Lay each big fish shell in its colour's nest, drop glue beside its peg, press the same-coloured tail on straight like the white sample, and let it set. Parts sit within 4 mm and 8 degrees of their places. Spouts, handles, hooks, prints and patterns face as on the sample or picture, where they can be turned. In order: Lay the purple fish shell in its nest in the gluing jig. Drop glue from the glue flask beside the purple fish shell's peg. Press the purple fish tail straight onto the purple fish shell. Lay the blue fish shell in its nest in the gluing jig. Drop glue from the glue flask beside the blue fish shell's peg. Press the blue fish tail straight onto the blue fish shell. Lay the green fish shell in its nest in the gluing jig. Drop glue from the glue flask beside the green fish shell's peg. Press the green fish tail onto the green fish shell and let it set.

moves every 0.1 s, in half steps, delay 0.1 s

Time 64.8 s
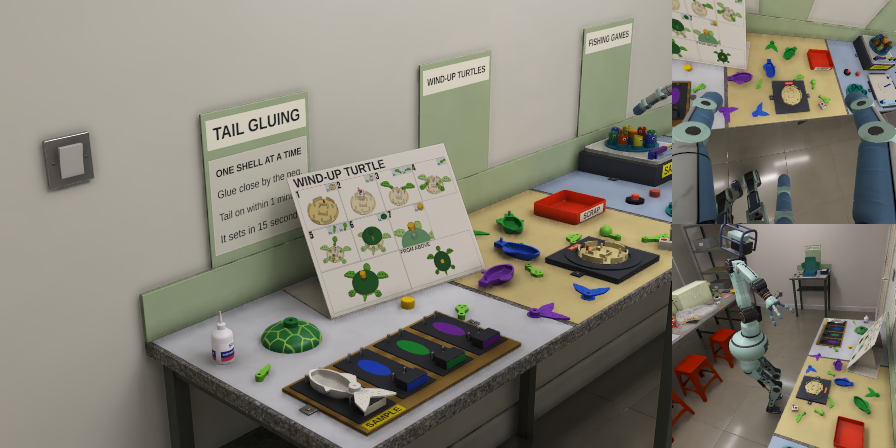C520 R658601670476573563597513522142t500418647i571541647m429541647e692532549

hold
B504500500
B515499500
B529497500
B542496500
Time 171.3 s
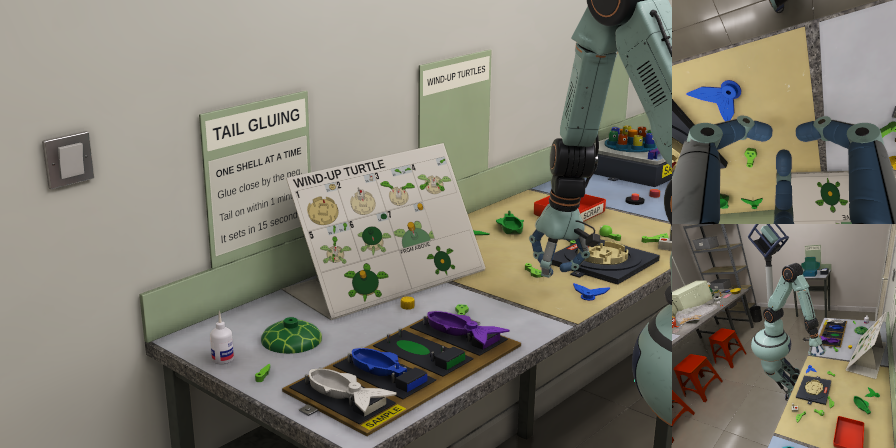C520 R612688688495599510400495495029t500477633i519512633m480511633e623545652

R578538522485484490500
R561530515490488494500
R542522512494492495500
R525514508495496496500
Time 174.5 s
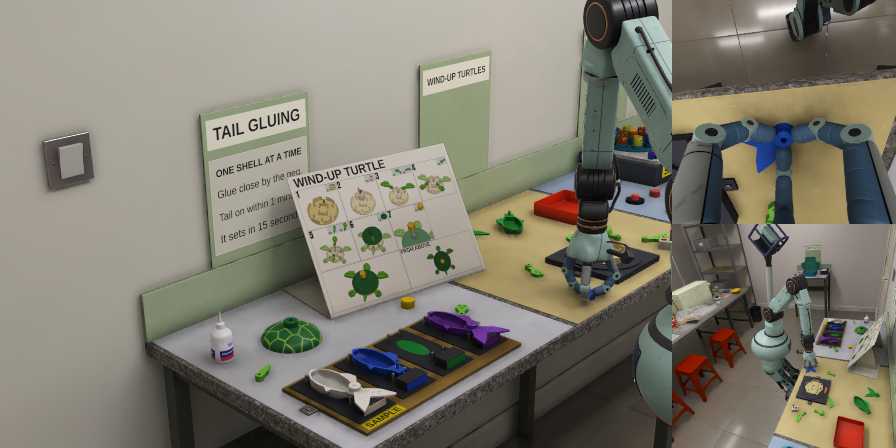C520 R628703692501600500401501486017t500482632i514508632m487507632e626557668

Ri493496496m507497496
hold
hold
R500488500499500502500
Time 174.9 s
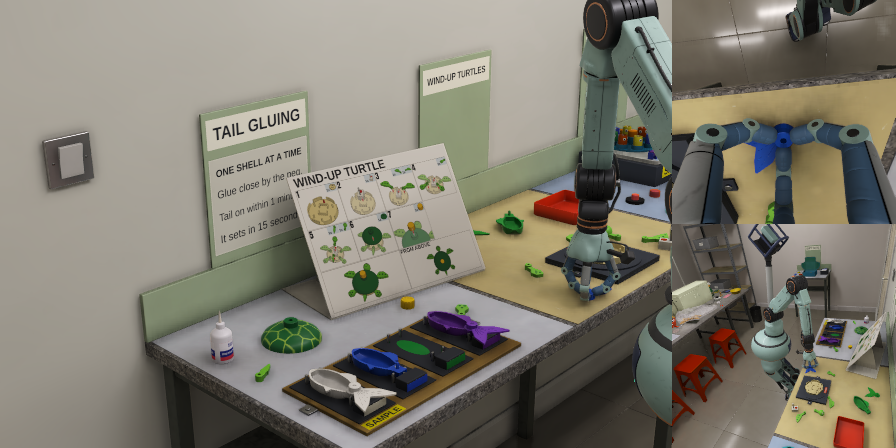C520 R628703692501600500401501486015t500483632i513508632m487507631e626557668

R496474499500502503500
R485454495503508503500
R469440490506514502500
R452438483509522505500
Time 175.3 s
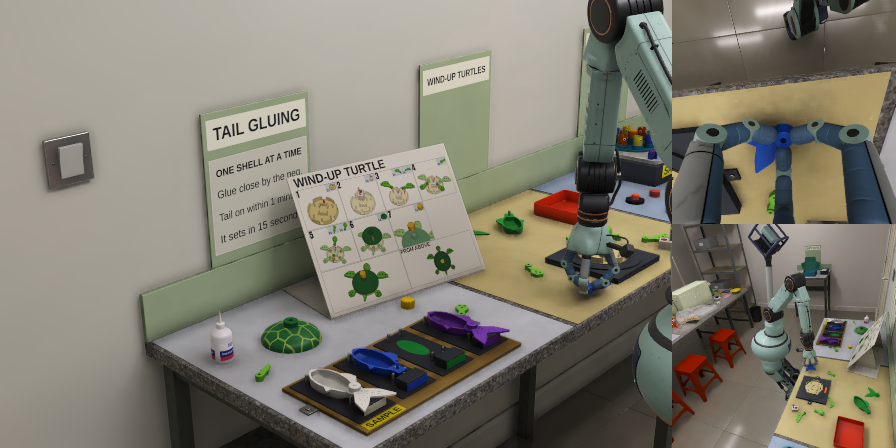C520 R625696691499600502400499491015t500483632i514508632m487507632e627549660

R437446475510530506500
R431452470511534509500t500505497i492495495
R431460467508534512500
R432468466507534514500t500506497i491494494m508496495
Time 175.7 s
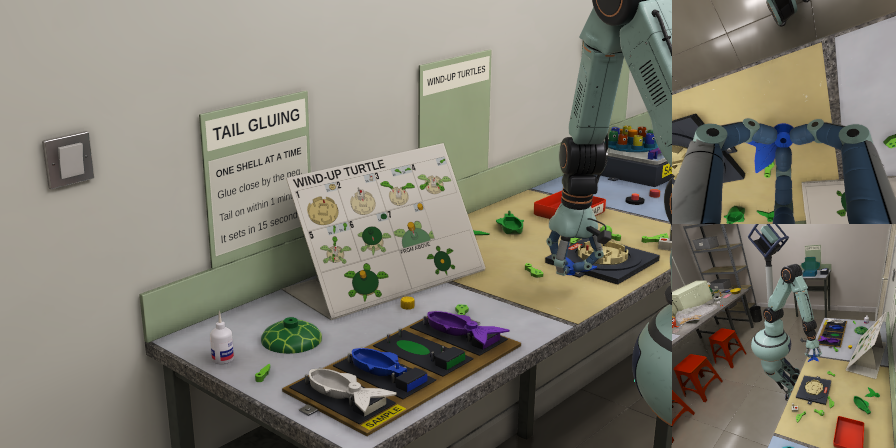C520 R612685686495599511401494513015t500483632i513508632m487507632e624541645

R432470466507534514500t500507496i490494493m509496494
R433474461503534515500
R431478457500532516500
R431484454497532516500i490493493
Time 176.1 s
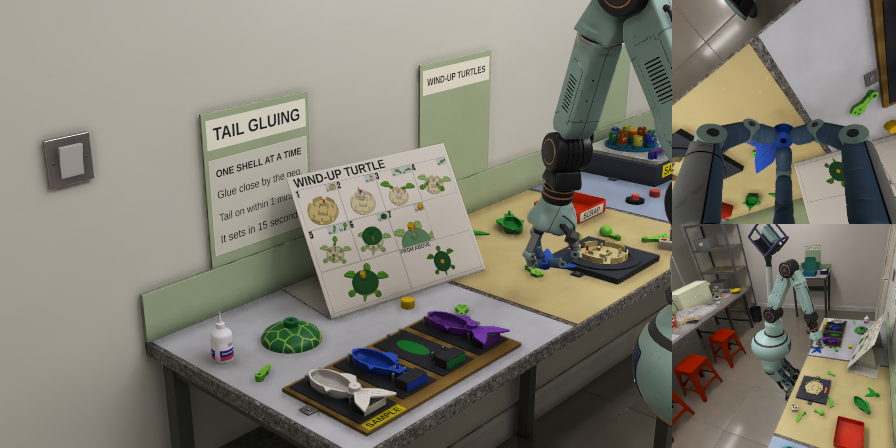C520 R597679678489598517409483537015t500483632i513508632m487507632e622538635

R431486454496534517500
R431488452494534516500
R429490448491532516500
R429492445490532515500
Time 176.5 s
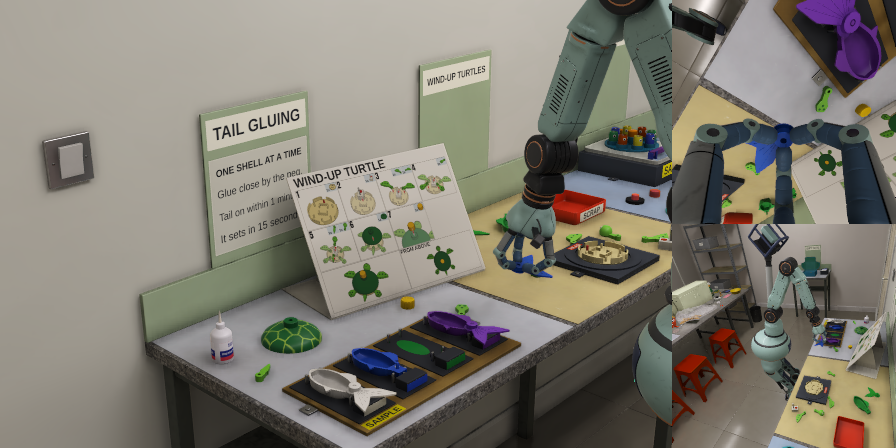C520 R582677667481597517423475558015t500483632i513508632m488507632e619537630

R427494443487532515500
R430494443485530511500
R430496440484532510500
R431498439482532509500
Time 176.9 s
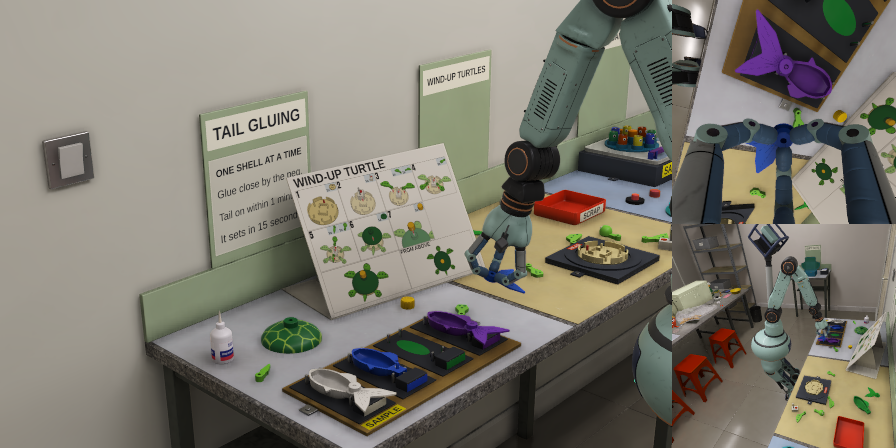C520 R568676655476596513442475577015t500483632i513508632m488507632e614538626

R433500437480532504500
R431500439480532502500
R434502439482530500500
R434506439481530497500
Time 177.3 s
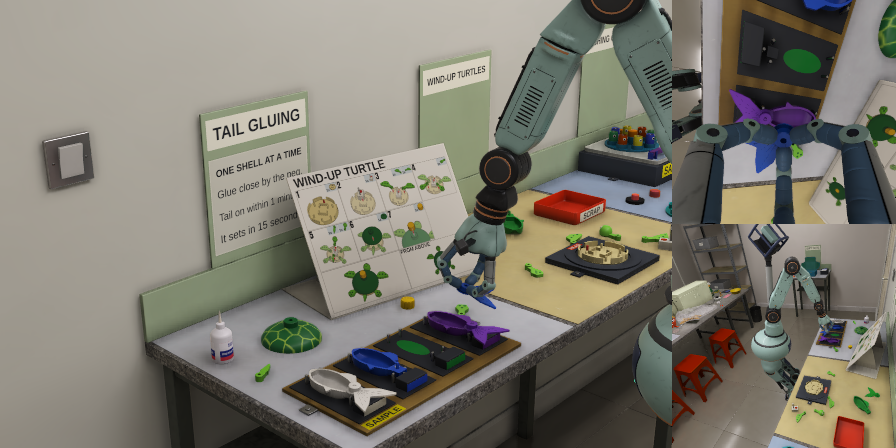C520 R553677642476597506463485592015t500483632i513508632m488507632e608540623

R434510439481532494500
R437514438482532490500
R438516440485532487500
R440520441489532485500
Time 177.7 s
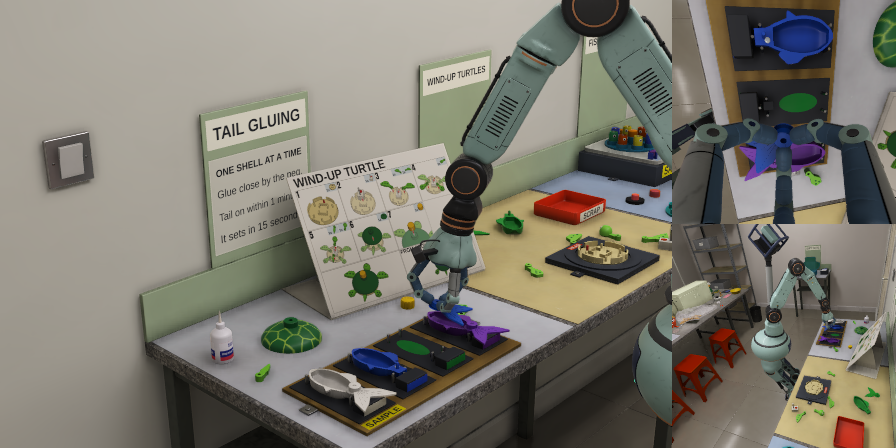C520 R539679629482598499485498599015t500483632i513508632m488507632e597546620

R441524439492532485500
R447526442495528485500
R455524448498524487500
R465522457499522489500t500506497i491495494m508496495
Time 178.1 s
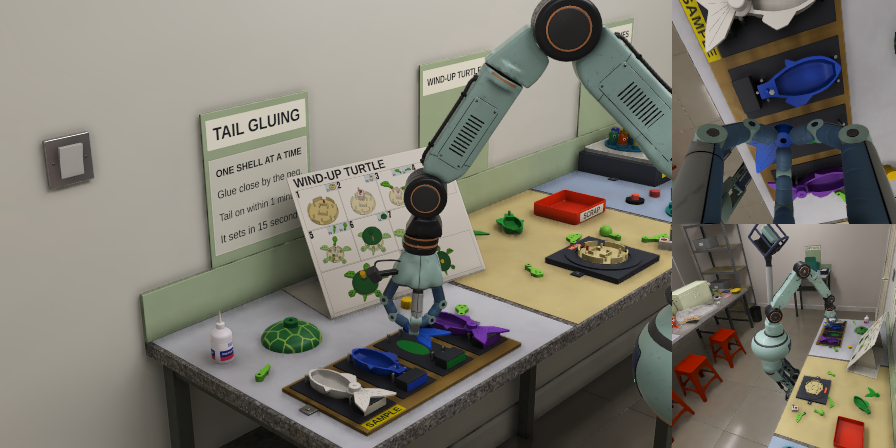C520 R528684616494600497508503600015t500483632i513508632m488507632e585555615

R475518465501518490500t500504497i493496495m506497496
R484512479502510494500
R492508488500506497500
R495504493
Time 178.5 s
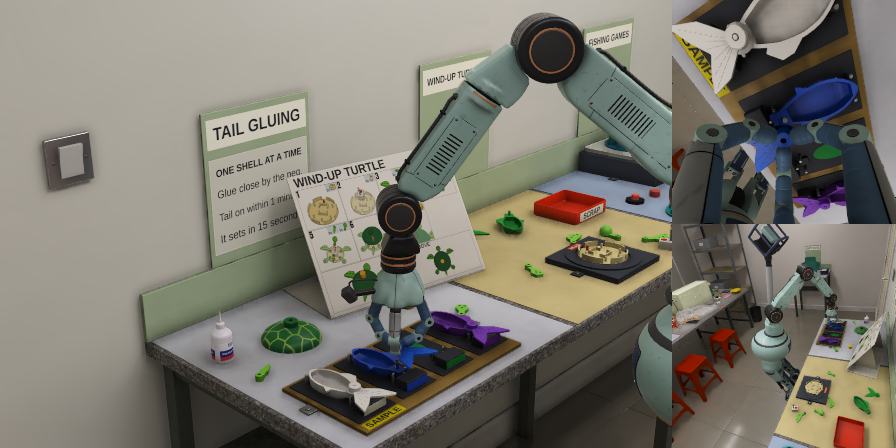C520 R523688610500600499519501598015t500483631i513508632m487507632e580560612

hold
R500500500
hold
hold
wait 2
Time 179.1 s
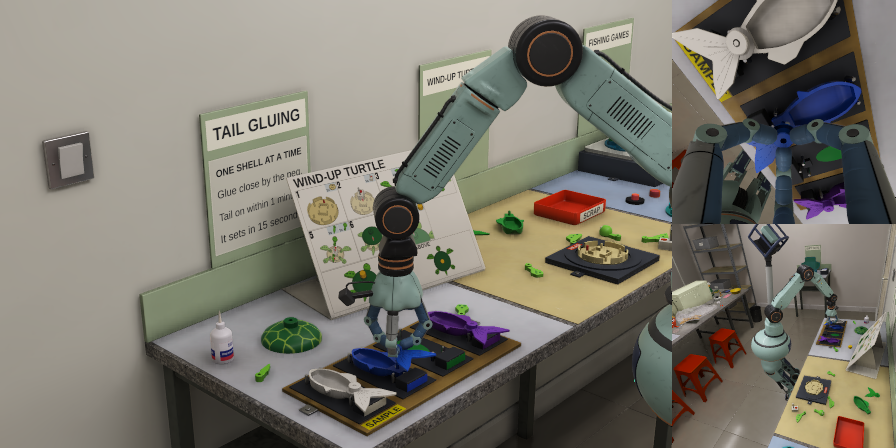C520 R522688609500600498520502598015t500483631i513508632m487507632e580560611

R500502500
R503506500
R504510498500500497500
R504510498
R501510498
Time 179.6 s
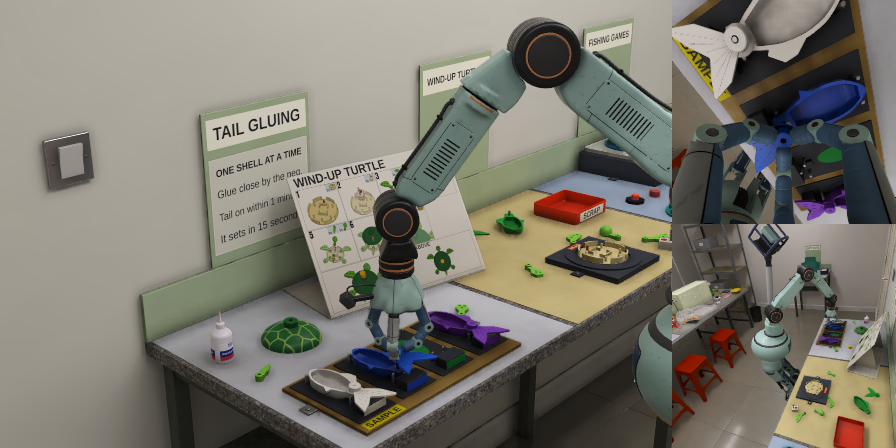C520 R523690609501600498520502598015t500483631i513508632m487507632e579562611

R500510500
R500510500
R500510500
R500510500
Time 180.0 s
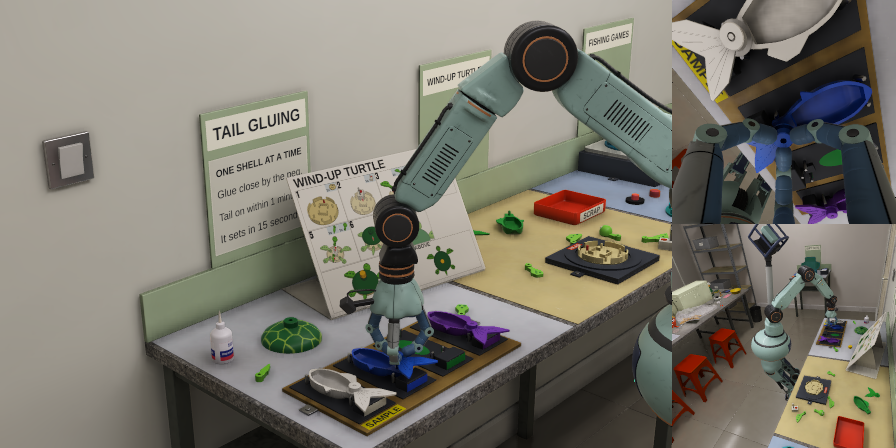C520 R523692609501600498520502598015t500483631i513508632m487507632e578563611

R500510500
R500512500
R499512502
R499508502
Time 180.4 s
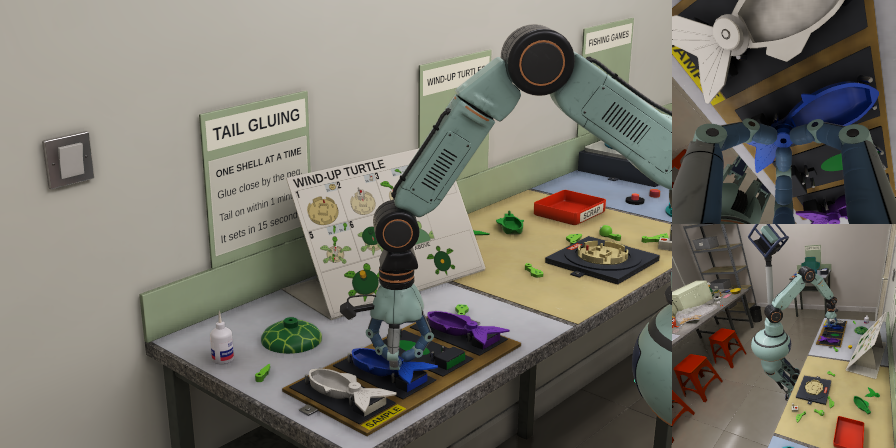C520 R523695609501600498520502598015t500483631i513508632m487507632e577564612

R500506500
R500506500
R500506500
R500506500
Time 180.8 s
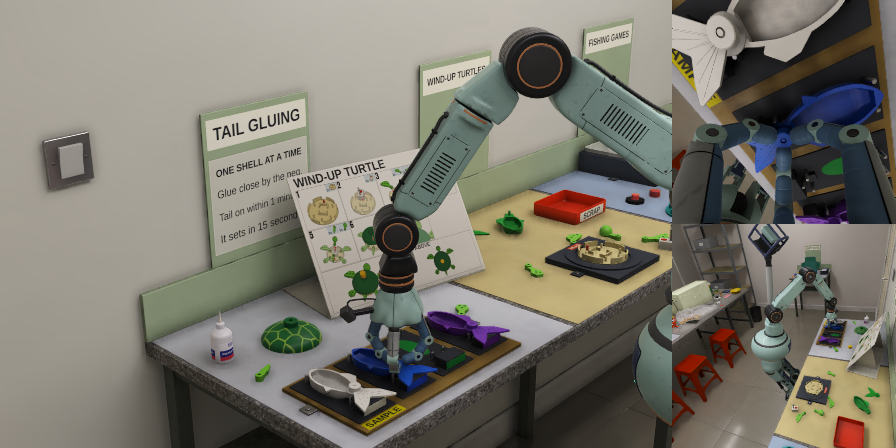C520 R523696609501600498520502598015t500483631i513508632m487507632e576565612

R500506500
R500506500t500505498i492495495m507497496
R500508500t500506498i491494495m508497495
R500500500t500507497i490494493m510496494
hold
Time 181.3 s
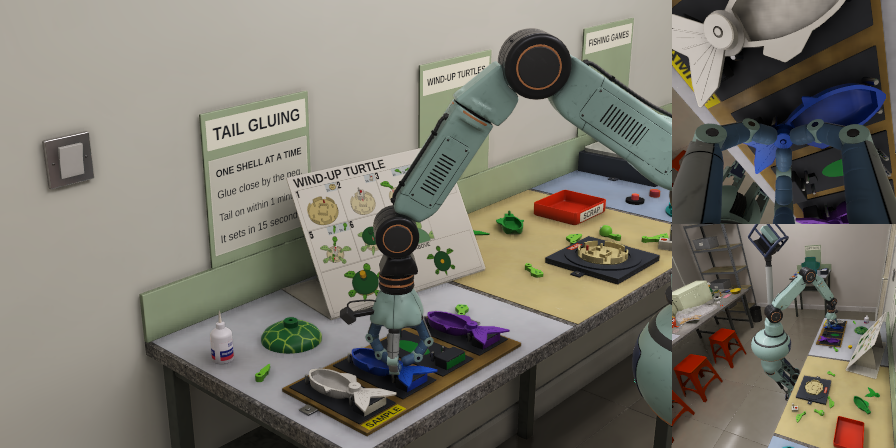C520 R523696609501600498520502598015t500483631i514508632m488507631e576565612

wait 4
R500504500
R500508500
hold
hold
R500502500t500505498i492495495m507496496
R500498500t500502500i497498499m503499499
Rt500499500i501500500m499500500
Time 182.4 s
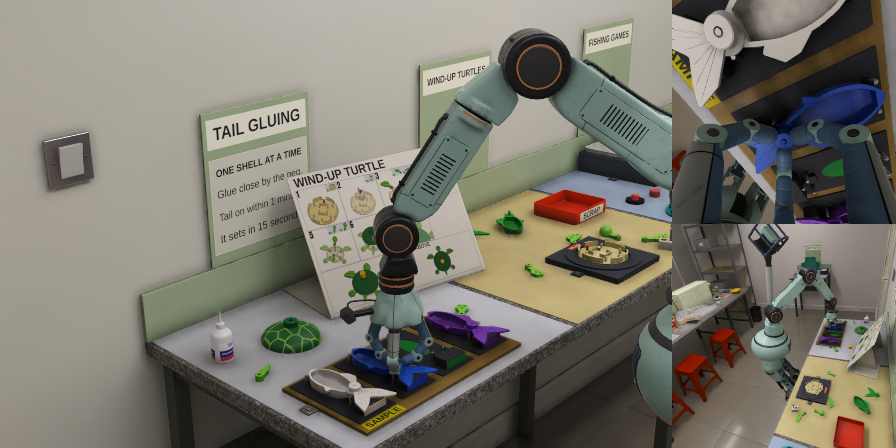C520 R523696609501600498520502598015t500483632i514508632m488507632e576565612

R500498500t500497500i503502500m497502500
R500492500t500495500i504502500m496503500
R500482500t500487501i511506499m488507500
R500468500t500491501i509505500m490505501
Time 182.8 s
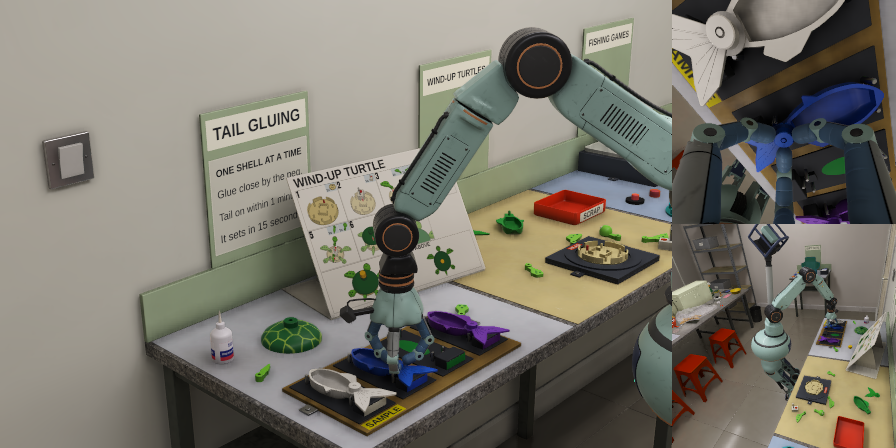C520 R523695609501600498520502598024t500479632i517510632m484510632e577564612

R500456500t500495500i506503500
R500454500
R500462500
R500474500
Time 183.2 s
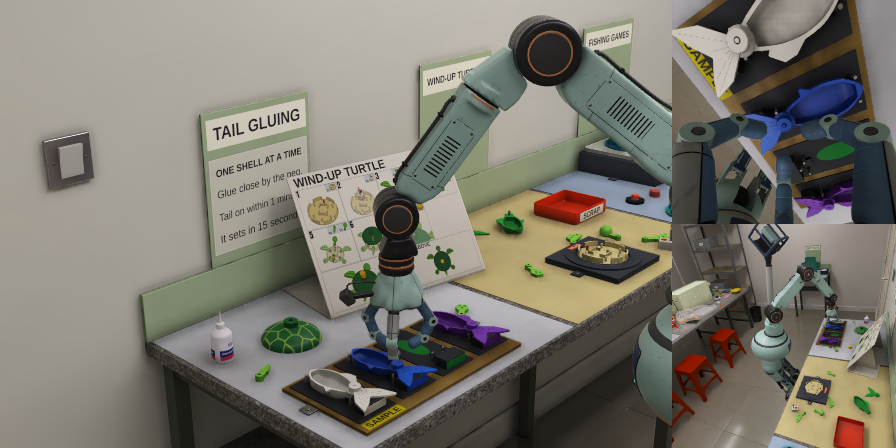C520 R523686609501600498520502598041t500471632i524514632m476514633e582559611

R500484500
hold
hold
hold
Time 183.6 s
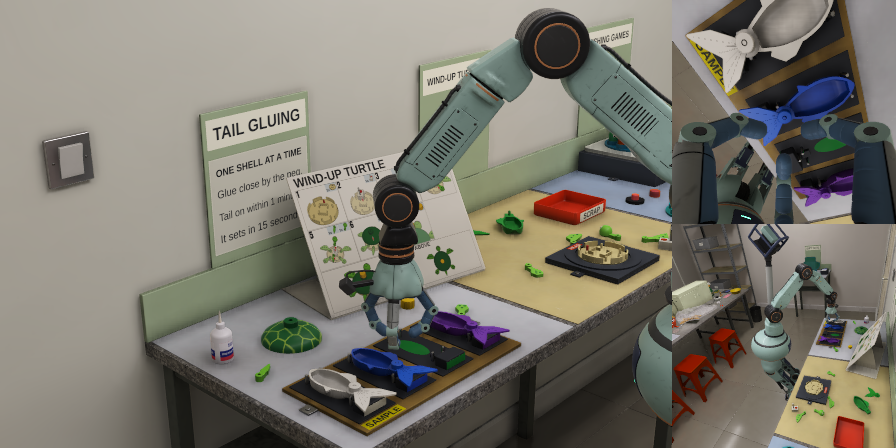C520 R523683609501600498520502598041t500471632i524514632m475514633e583558611

Rt500498502i502501502m498501502
Rt500487510i512507510m488507510
Rt500468516i529516516m471517516
Rt500457512i537522512m463522512
Rt500466504i533519504m467519503
Rt500478498i520512498m480512498
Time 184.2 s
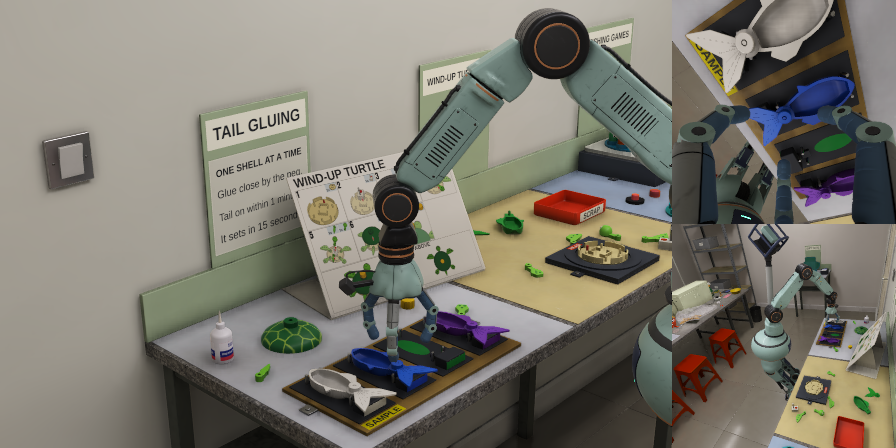C520 R523683609501600498520502598116t500433649i557533649m443533649e583558611

Ri509505498m491505498
hold
hold
Rt500499500
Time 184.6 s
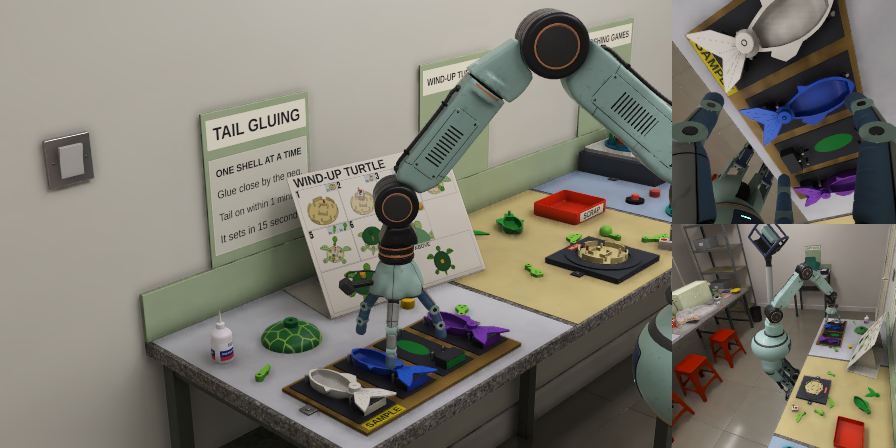C520 R523683609501600498520502598142t500419647i571541647m429541647e583558611

hold
R502498504t500512500i490494500m510494500
R508496515500500506500
R518494534501500511500t500510499i491494499m509495499
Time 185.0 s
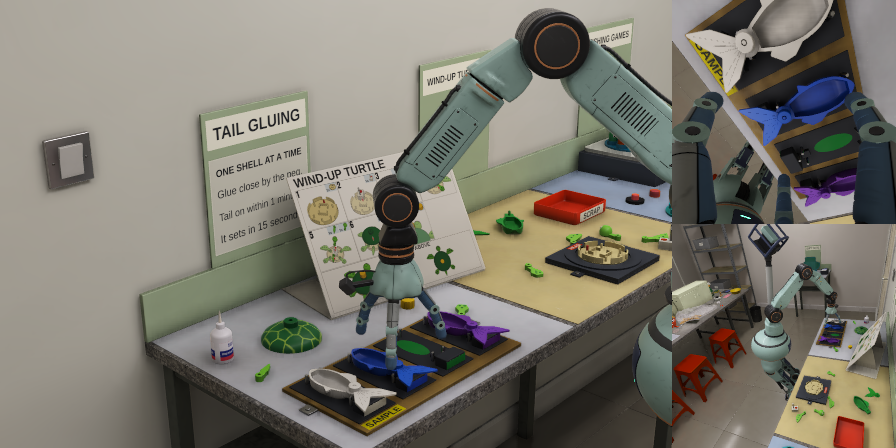C520 R523683610501600498520502598134t500425647i565537647m435537648e584557612

R529490556501500517500t500507499i491495499m509495499
R540488573505500522500t500506500i490494500m509495500
R551484585508502525500t500506500i489494500m510494500
R555484589510502525500t500506500i489494500m510494500
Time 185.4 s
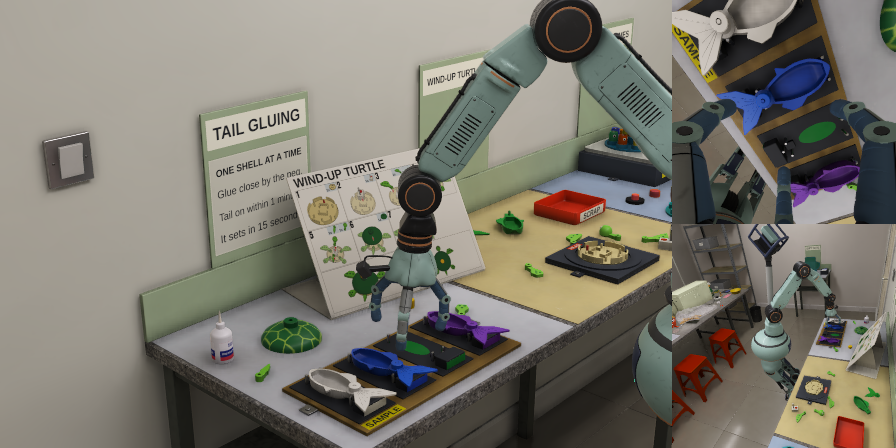C520 R530681623486599500520503598109t500435647i553530646m446531647e593549618

R556484592513502524500t500507500i490495500m510494500
R554484591513504522500t500508500i495497500m504498500
R554486591516504519500t500508500i497498500m504498500
R556486592515504516500t500509500i498499500
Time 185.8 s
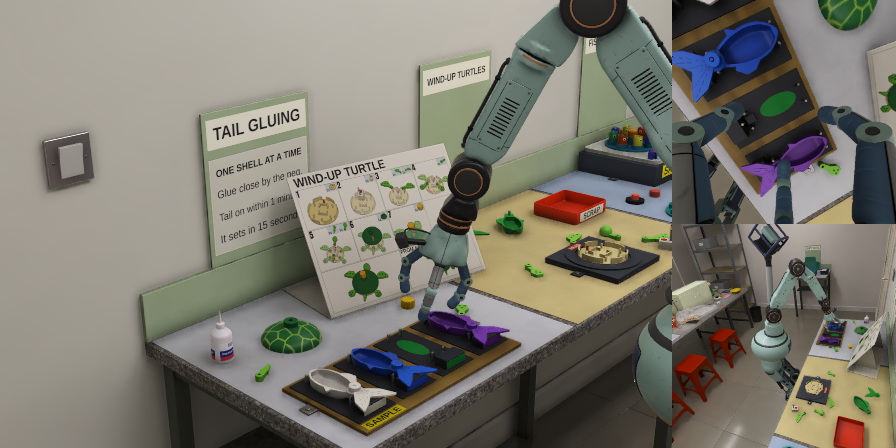C520 R541677643469595509522498597089t500444647i543525646m456526647e604542624

R557488593515506510500t500499500i496498500m504498500
R559488595515508505500t500504500i490494499m511494499
R561488594513510500500t500502500i498498500m502498500
R564490591513510498500t500510499i493496499m507496499
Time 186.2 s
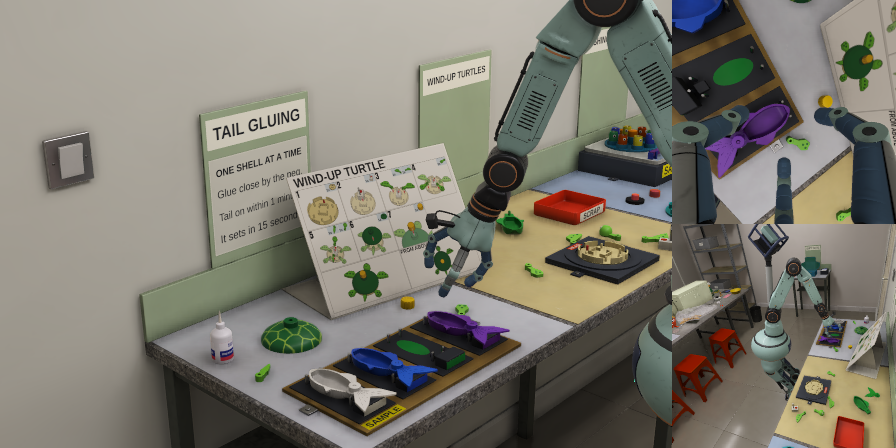C520 R554675662463591521527489596075t500449647i537521646m463522646e611540629

R565492590512510495500t500502500i505503500m495503500
R564492591511512496500
R563492593510514495500
R557494596508514494500
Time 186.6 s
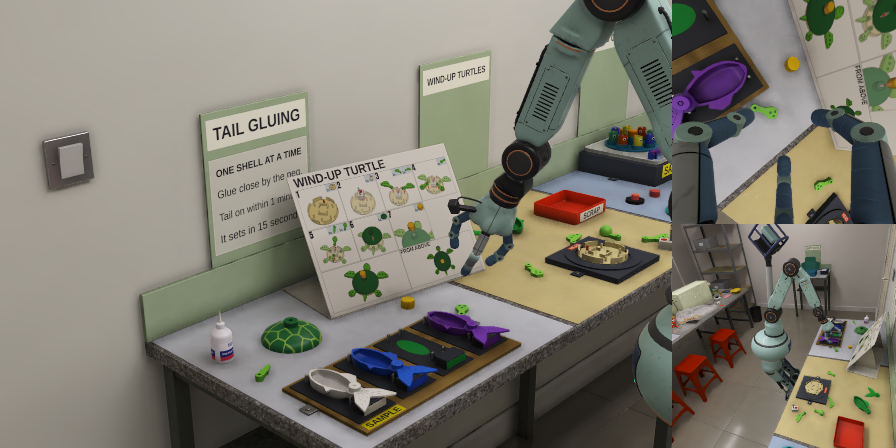C520 R568673681467589531535481592077t500453646i540523646m460523646e616539634

R550494598508516494500
R547496603507516495500
R542498604507518495500
R540500607504518495500
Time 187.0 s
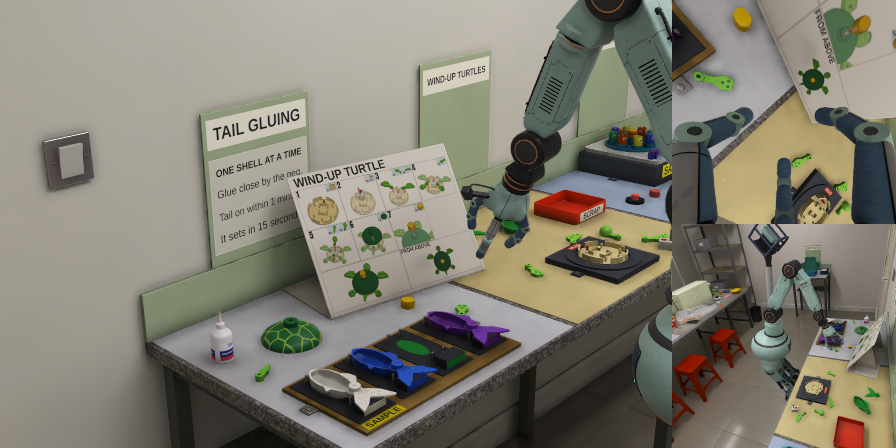C520 R578672702475589538544475586079t500453647i541524646m459524646e618542642

R534500608503518497500
R534500608503518497500
R534502608503518497500
R533504607504518498500
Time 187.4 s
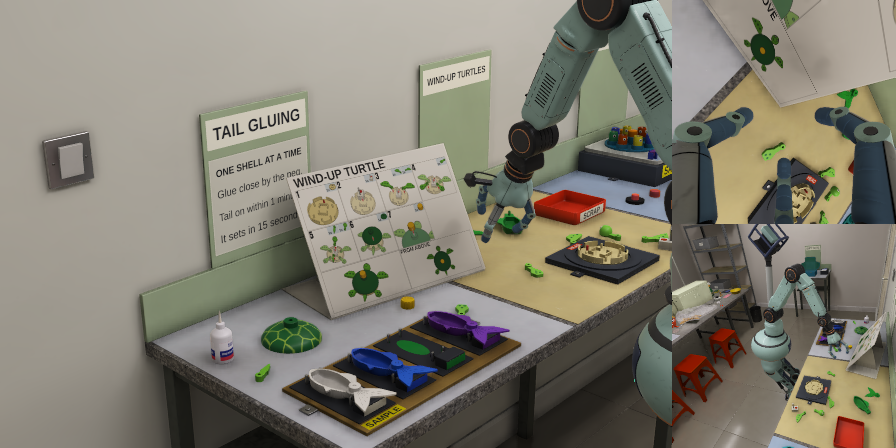C520 R585672725482589543554473579079t500453647i541524646m459524646e618548653

R531506605503518500500
R531506605503520500500
R531508605503520500500
R531510603502518501500
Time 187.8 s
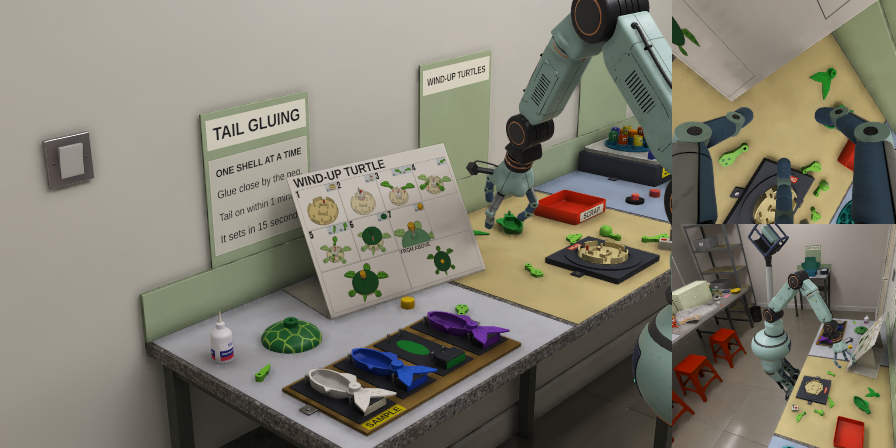C520 R592674748489588546565471571079t500453647i541524646m459524646e619556665

R531512603500520503500
R531514600500520503500
R534516599500520503500
R533518597500520503500
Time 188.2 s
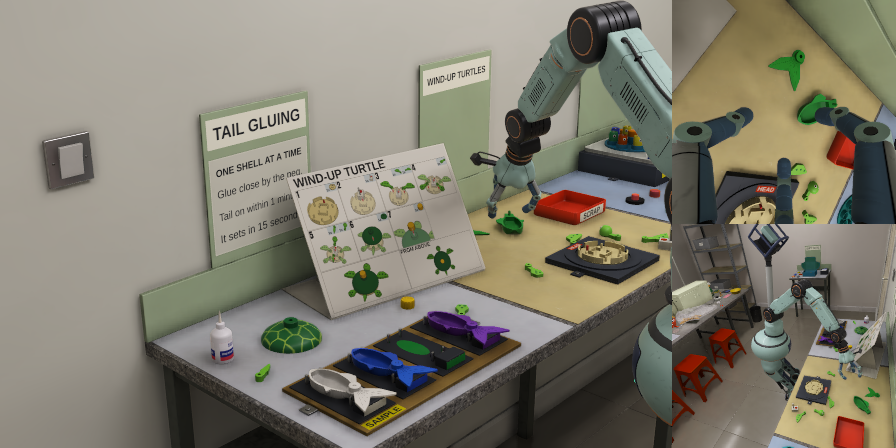C520 R599677770494588546575473560079t500453647i541524646m459524646e621569677

R531518587502520504500
R527518573502518504500
R524516558502514504500
R517514541500510503500
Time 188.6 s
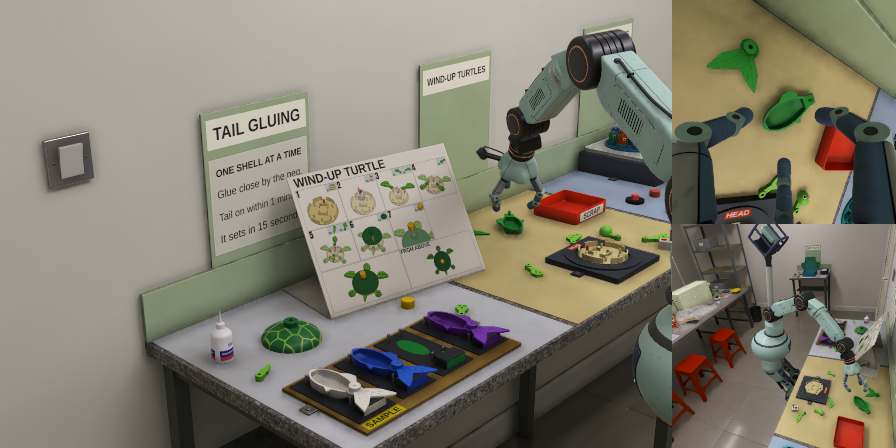C520 R606681788498589547584476549079t500453647i541524646m459524646e624583686

R510508525502508501500
R505504512
R503502505
R500500503500500500500
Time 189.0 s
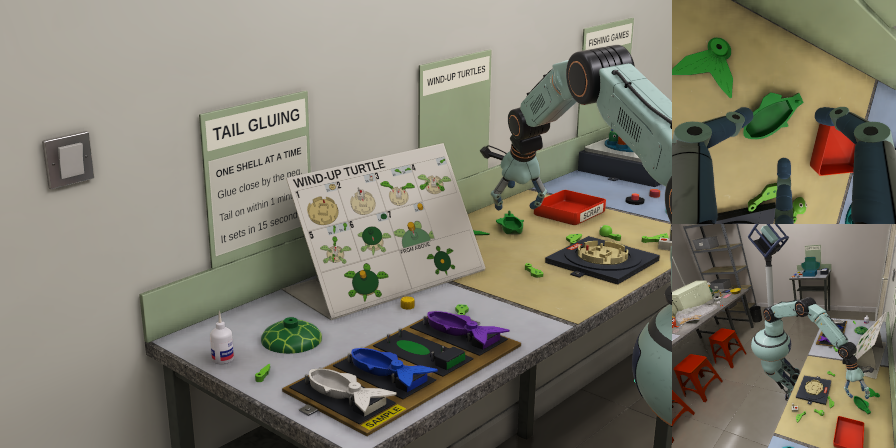C520 R608683793500588547586476545079t500453647i541524646m459524646e625586688

hold
R500500500
hold
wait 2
R499508502500502500500
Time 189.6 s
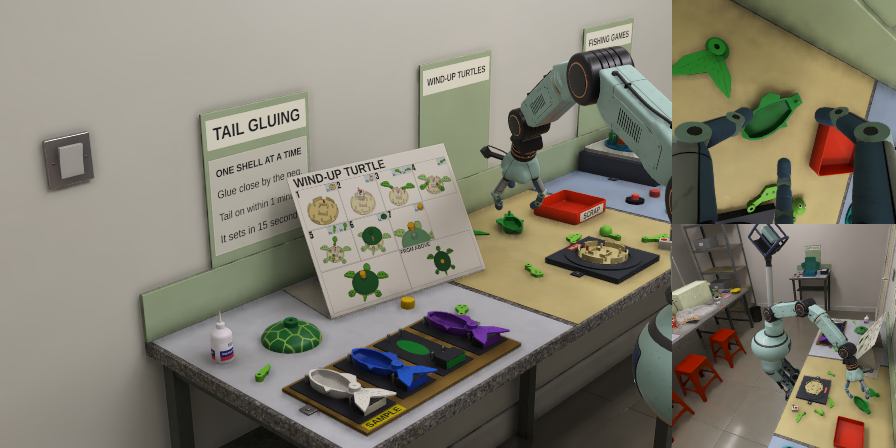C520 R608682793500588547586476545079t500453647i541524646m459524646e625587689

R499518504500506500500
R498532506500508500500
R498542506500508500500
R497548503500506500500
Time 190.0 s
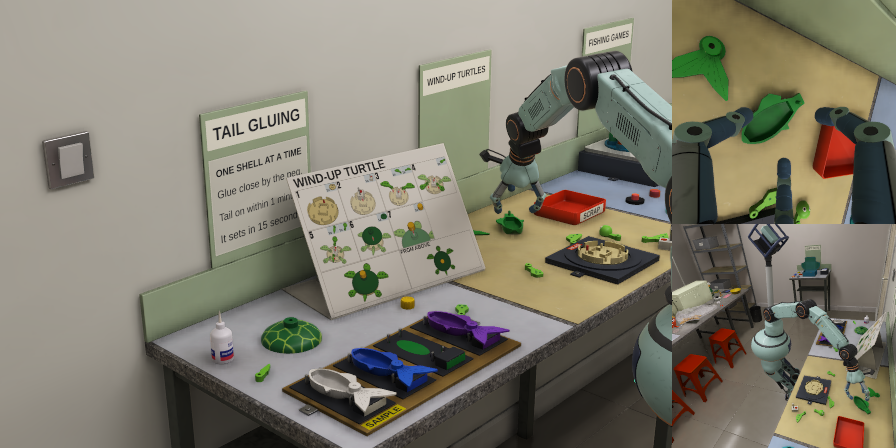C520 R608688794502588547588476541079t500453647i541524646m459524646e624592690

R499544502
R500534500
R500526500t500504500i497498500m504498500
R500518500i495497500m505497500
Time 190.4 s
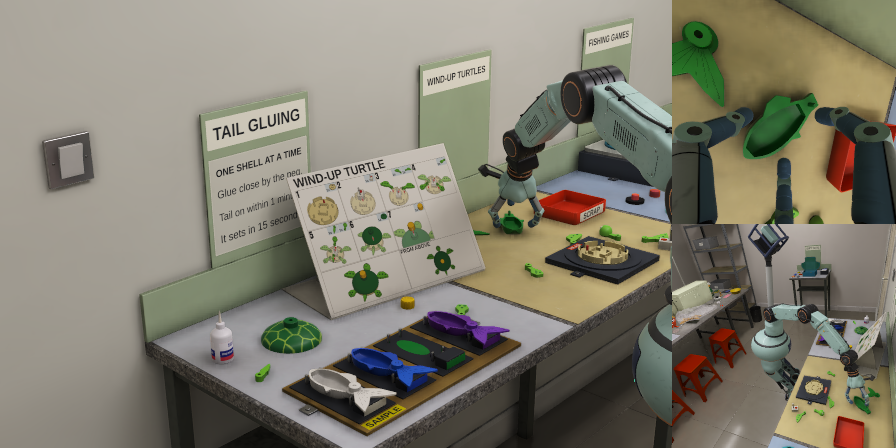C520 R608695794503588547589476540079t500453647i541524646m459524646e623597692

R500512500i497498500m503498500
Rt500505500i494497500m506497500
Rt500501500i500500501m500500501
Rm499500500
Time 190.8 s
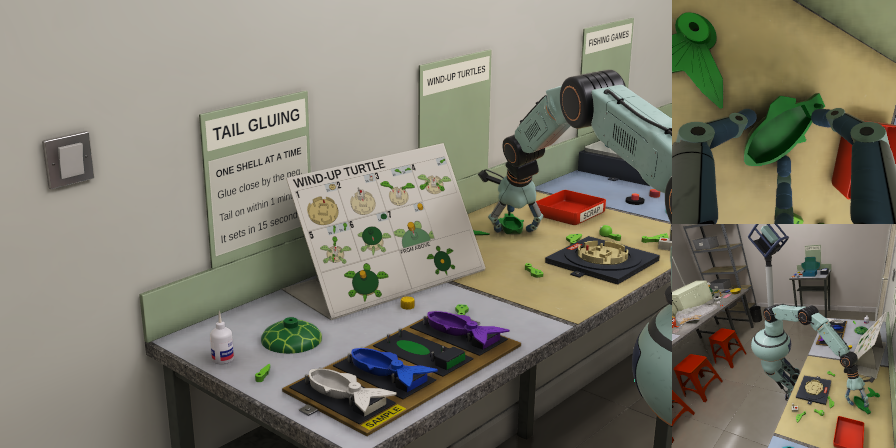C520 R608698794503588547589476540067t500458647i536521646m464521646e623599692

Rt500498500
Rt500506500i494497500m506497500
Rt500512500i489494500m510494500
Rt500512500i489494500m510494500
Rt500503499i496497499m504498499
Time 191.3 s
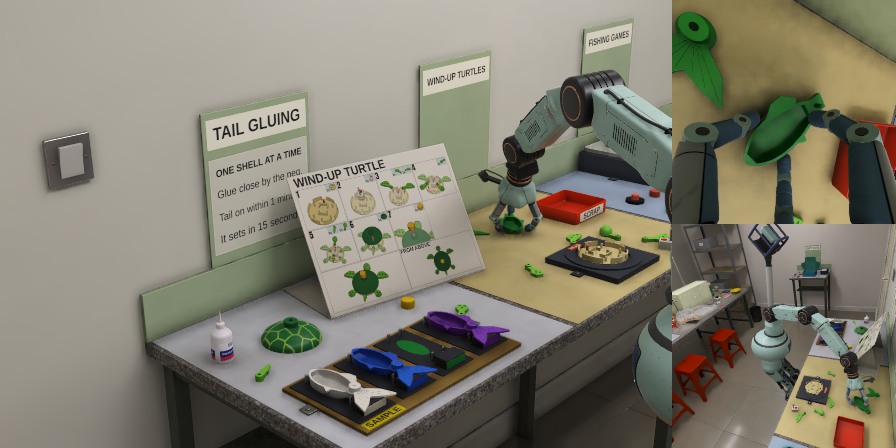C520 R608698794503588547589476540055t500465647i530518647m469518647e623599692

Rt500505498i494496497m508494497
Rt500509497i490494496m513490495
Rt500510497i490495496
Rt500513497i491495497m512489496
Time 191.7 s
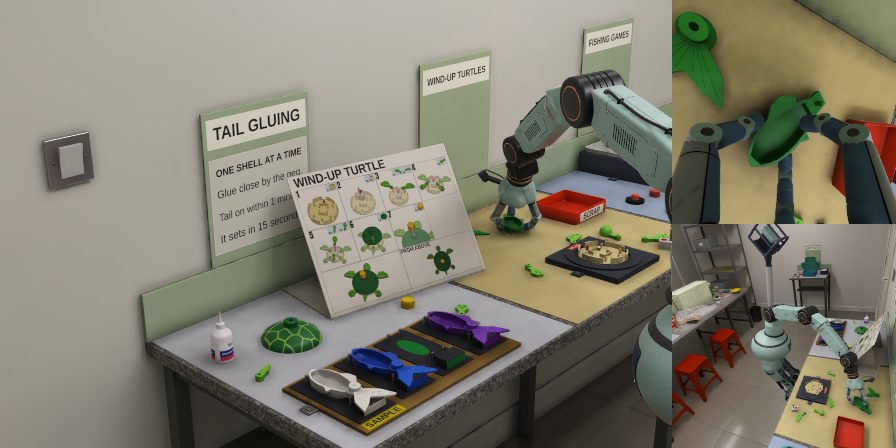C520 R608698794503588547589476540045t500466646i521512644m473519646e623599692

Rm511487496
Rm510486496
Ri499500500
R500498500
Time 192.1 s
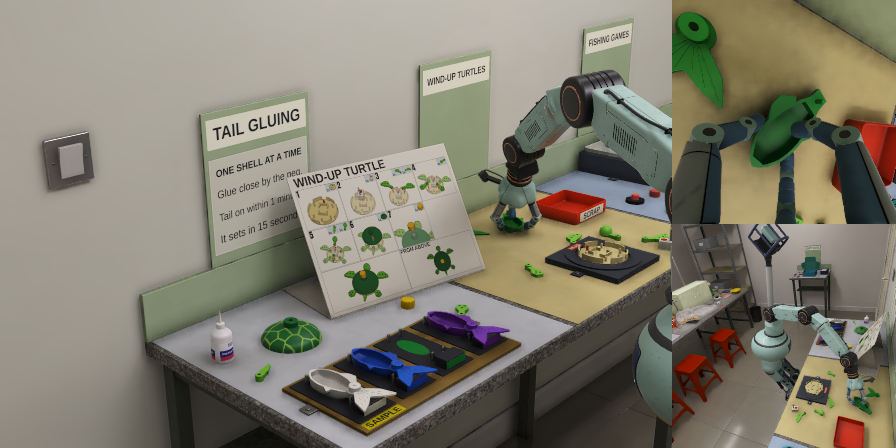C520 R608698794503588547589476540039t500467647i514509642m473520646e623599692

R500488500m510484495
R498476499
R497458492501492498500
R496446483502484494500
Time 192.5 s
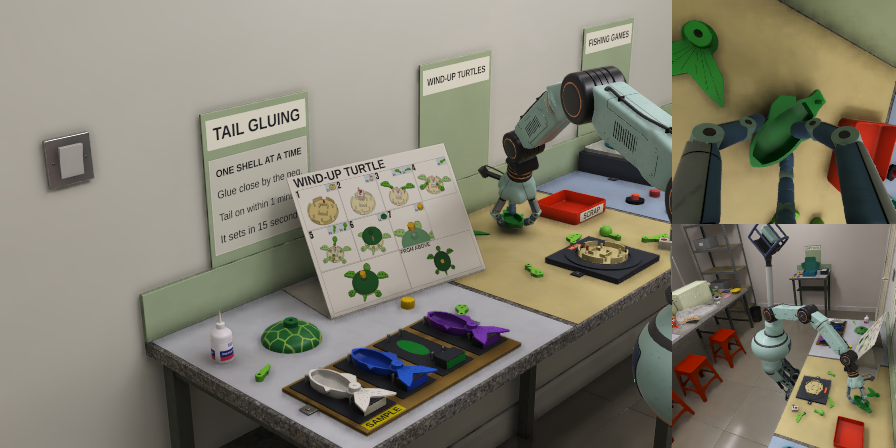C520 R608693794502588547588476542040t500467647i514509642m473520646e623594691

R496442473505476491500
R494450464505470488500m509484495
R492456459505466485500
R494460455506466484500
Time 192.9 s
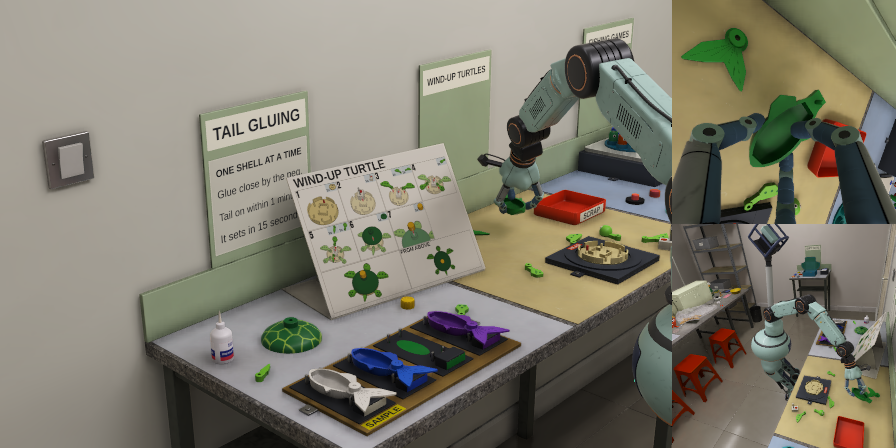C520 R606682787499586551574467558040t500467647i514509642m472519646e623579684

R493466452506466487500
R493468449506466487500
R493470447507466485500
R491472445506466484500
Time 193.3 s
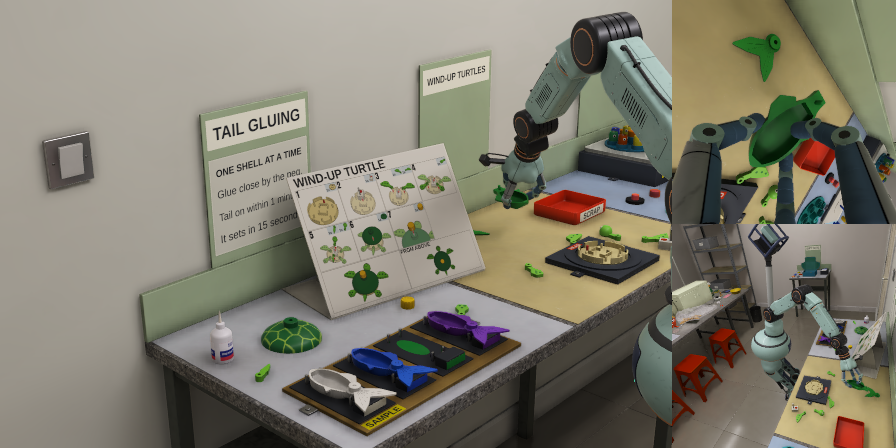C520 R605674776494583555553456572040t500467647i514509642m472519646e623566676

R490474441505466485500m509484495
R487476439506468487500
R485478437507468485500
R482482438506466484500
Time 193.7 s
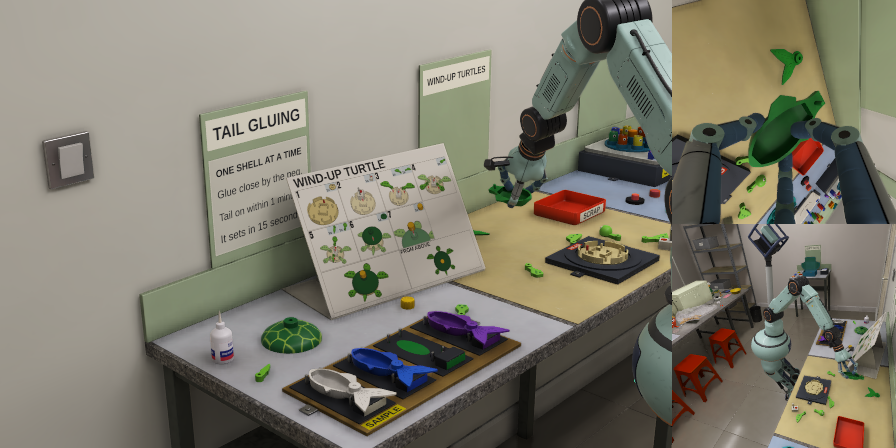C520 R602669763489581557528447580040t500467647i514509642m472518646e624556667

R482484438505466485500
R479486435505468485500
R478486434506468487500
R476488432507466485500m509484495
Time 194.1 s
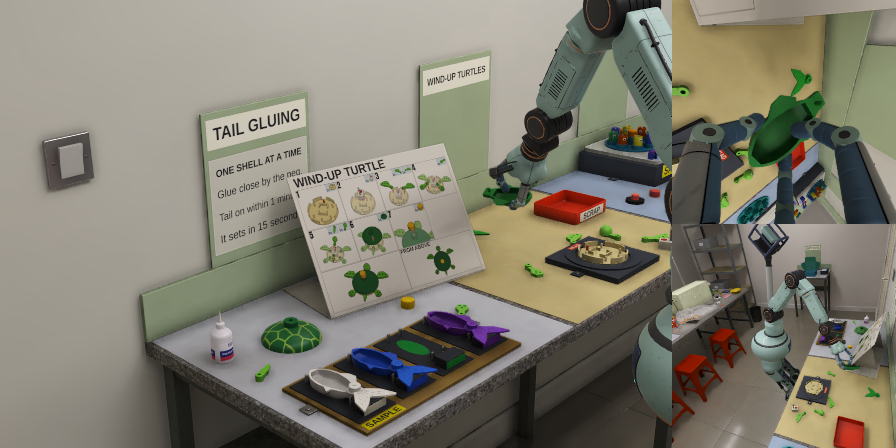C520 R598665749484580557501442581040t500467647i514509642m472518646e624549658

R473492433506466484500
R472494434506468484500
R471494436506468484500
R468494436506466484500
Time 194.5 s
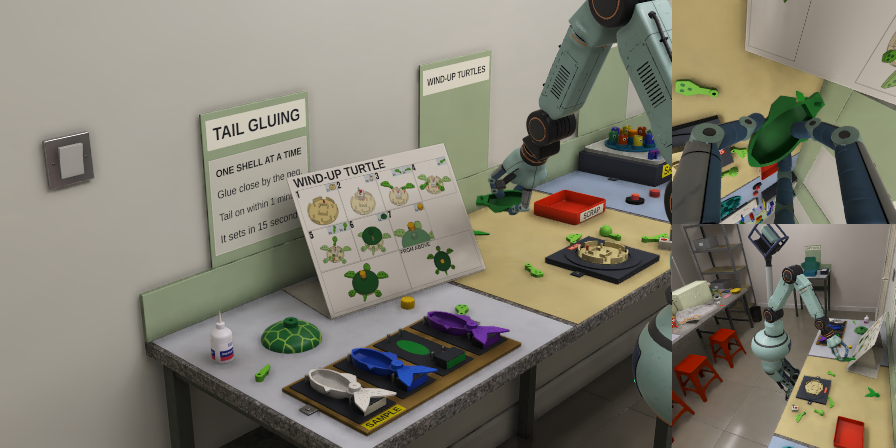C520 R592663735479580557474440575041t500467647i514509642m471518646e623544650

R465496436505466485500
R467498437505466485500
R465498439505466485500
R462500439505466485500
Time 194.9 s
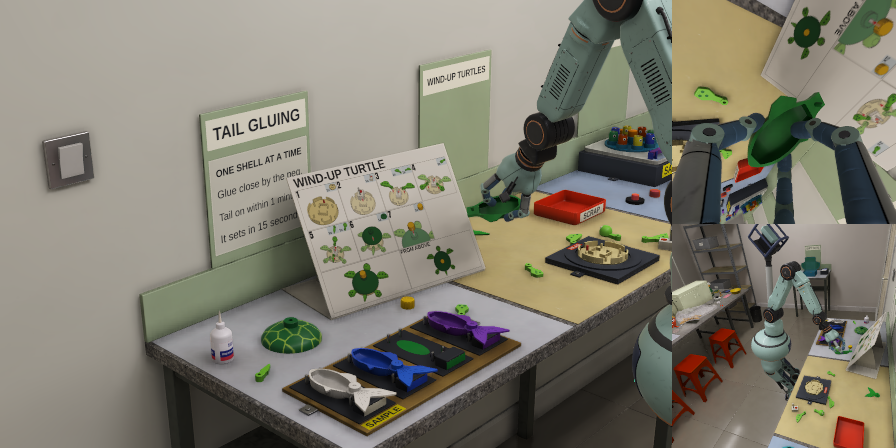C520 R585662721474580554449441563041t500467647i514509642m471518646e622540643

R461500441505466485500
R461502441503466487500
R460504442503466487500
R461504444503466487500
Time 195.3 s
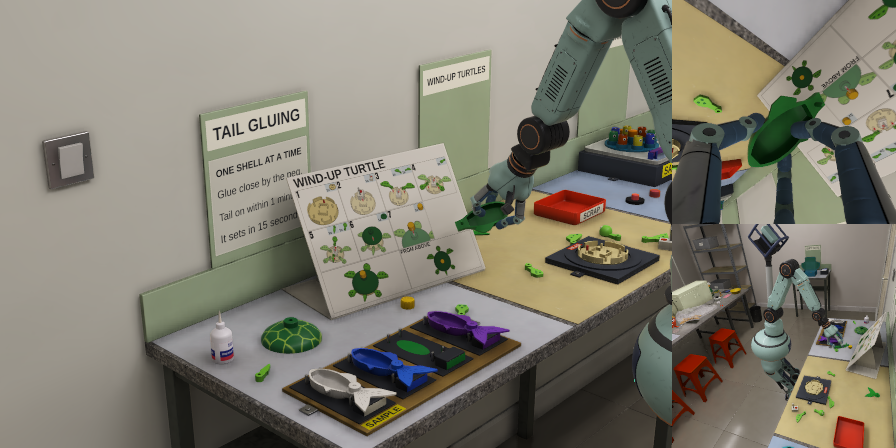C520 R576663708469581549429446545041t500467647i514509642m471518646e621539637

R460506442502466486500
R461506444502466486500
R460506445502464486500
R460508445500464487500
